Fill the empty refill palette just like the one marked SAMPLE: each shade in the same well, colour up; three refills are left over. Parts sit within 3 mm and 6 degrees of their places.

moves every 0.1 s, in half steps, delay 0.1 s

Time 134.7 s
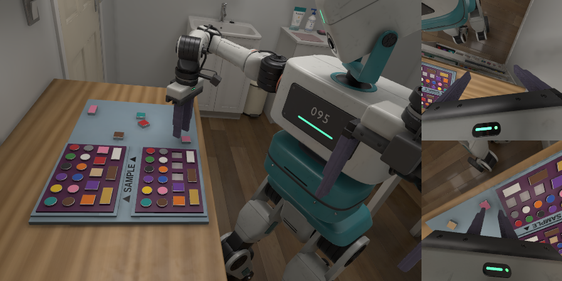C535 R496627435500600499449499414038e511573508 L568578314500600500555500417128e633531283

R495504600502532500500
R495504600502530500500e598498545
R493506596500530500500
R494510584500530500500
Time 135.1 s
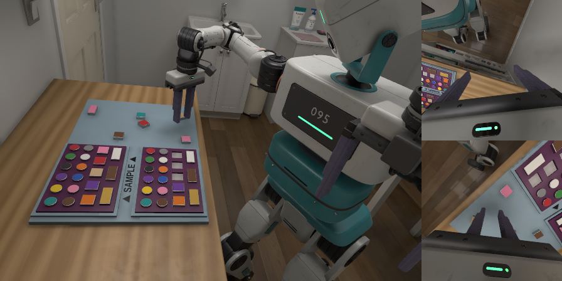C535 R495628456500600500430500428038e533572520 L568578314500600500555500417128e633532283

R497512568502526500500
R498510542502516500500
R497508522502508500500
R498506508
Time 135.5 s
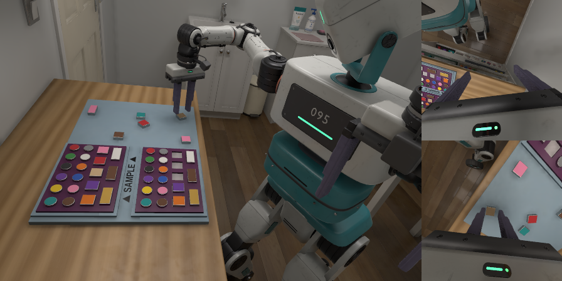C535 R494630471500600499419500442038e547571524 L568578314500600500555500417128e633532283

hold
hold
hold
R500516500
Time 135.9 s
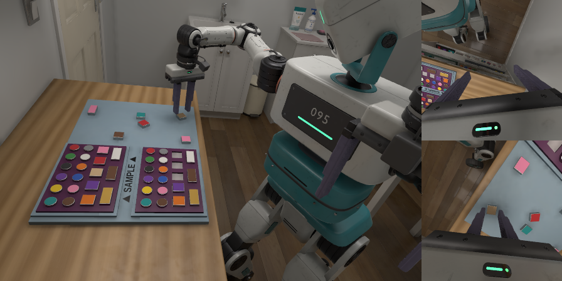C535 R494631472500600500418500443038e548570524 L568578314500600500555500417128e632532283

R500530500
R500526500
R500514500500500500483
hold
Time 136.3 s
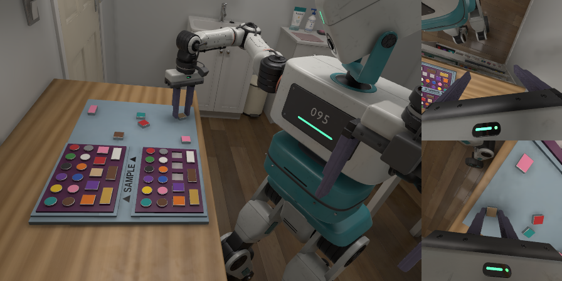C535 R494636472500600500418500443038e548570524 L568578314500600500555500417128e632532283

hold
hold
R498500500500502500500
hold
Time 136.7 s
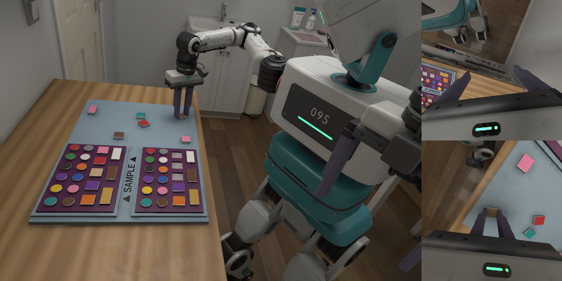C535 R494636472500600500418500443029e548570524 L568578314500600500555500417128e632532283

hold
hold
R502482496e500506502
R501466488500498500500e492508500
R502464466500486500500e470506495
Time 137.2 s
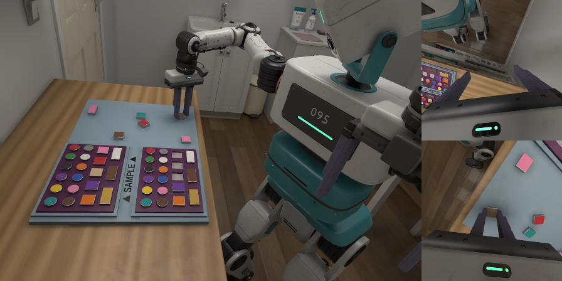C535 R494636472500600500417500444029e548570524 L568578314500600500555500417128e632531283

R503470442500472500500e443508487
R502480420500466500500
R506490406500464500500
R505496402500464500500
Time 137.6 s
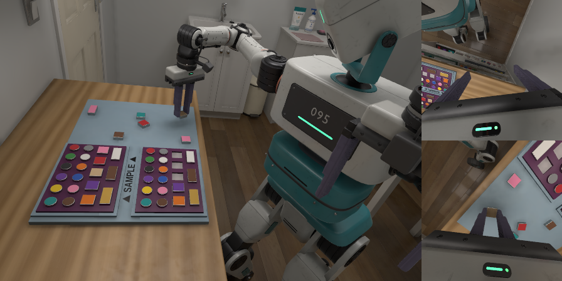C535 R494628460500600500428500430029e536572521 L568578314500600500555500417128e632531283

R505496402498464500500
R505498402498464498500
R505498400498464498500
R505500400498464500500
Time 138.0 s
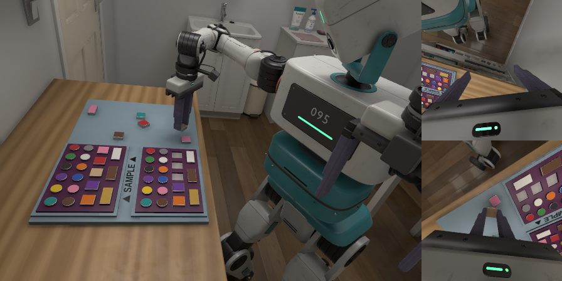C535 R495627441500600500447500415029e514573510 L568578314500600500555500417128e632531283

R505502402498464502500
R503502402500464500500e427502407 Le502500500
R503504402500464500500
R505504402498466500500
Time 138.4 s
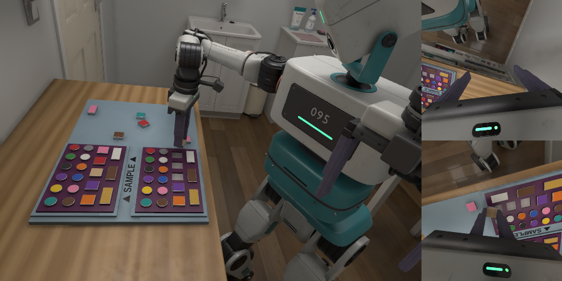C535 R497628417500600501476501403029e495575490 L568578314500600500555500417128e633531283

R507506404498466500500
R504510418498466500500
R503514436498468500500
R502520462498480500500
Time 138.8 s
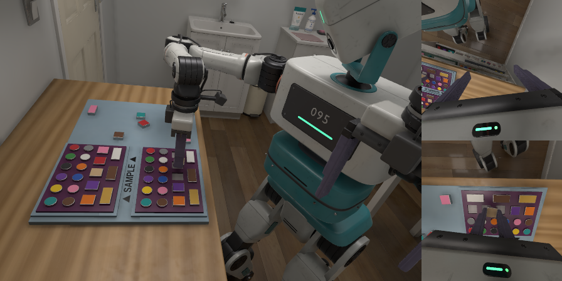C535 R498629397500600501502501400029e486576469 L568578314500600500555500417128e633531283

R501522484498492500500
R500514496
hold
hold
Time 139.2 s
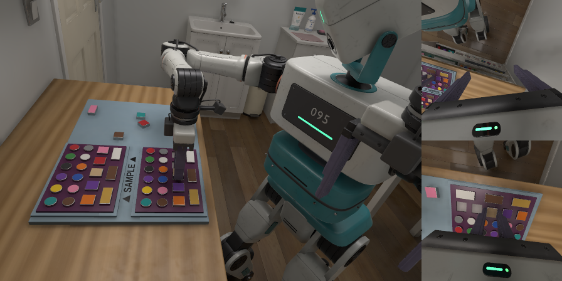C535 R498633391500600500511500401029e484578464 L568578314500600500555500417128e633531283

R500508500
R500514500500498500500
R500512500
hold
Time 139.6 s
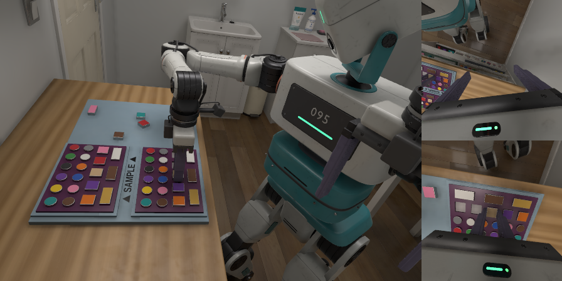C535 R498635391500600500512500401029e485579464 L568578314500600500555500417128e633531283

hold
R500500500500500500510
R500500500500500500505
hold
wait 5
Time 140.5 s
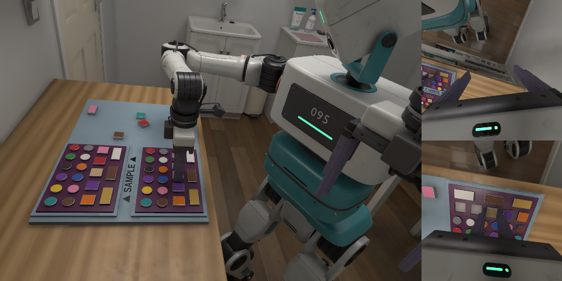C535 R498635391500600500512500401030e485579465 L568578314500600500555500417128e633531283

hold
hold
R500484500
R496468504500504500504
R485466525500514500500
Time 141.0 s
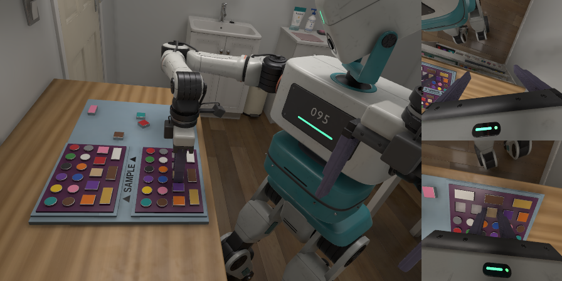C535 R498634391500600500512500401034e484579464 L568578314500600500555500417128e633531283

R472476551500526500500
R459486570500532500500
R454492580500532500500
R452494586500532500500
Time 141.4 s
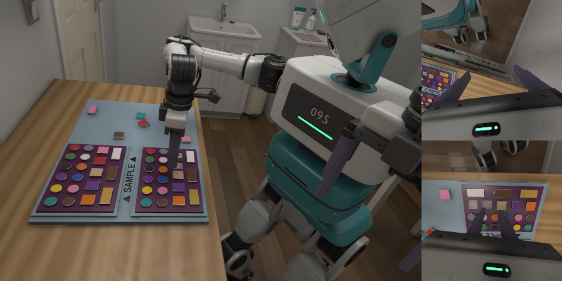C535 R492628401500600499495499400038e487577475 L568578314500600500555500417128e633531283

R450496586502532500500
R450498586502534500500
R450500586502534500500
R452502586500532500500
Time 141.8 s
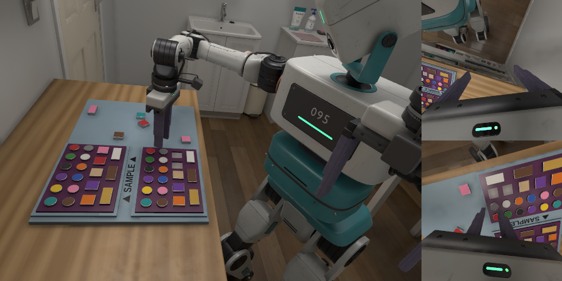C535 R481627420500600500471500404038e496576492 L568578314500600500555500417128e633531283

R452504584500532502500
R450504584502532502500
R452506584502532500500
R459510572502532500500
